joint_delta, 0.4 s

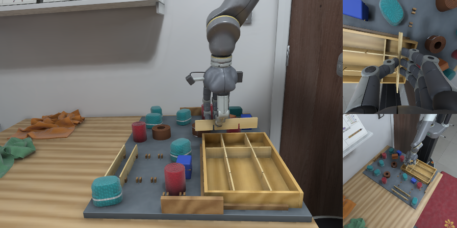R joints -35 36 -18 111 -8 41 82, 550 140 140, 5 -14 -99, 27 -95 15, 0, tips 0 -13 175, 30 9 177, 0 8 178, -30 8 178. Torso joints 809. Camera 504 932 423, 23 -92 -31, -97 -22 -6

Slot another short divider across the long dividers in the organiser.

R495520486547543444568501t500527485i500488495m500486494r500485493
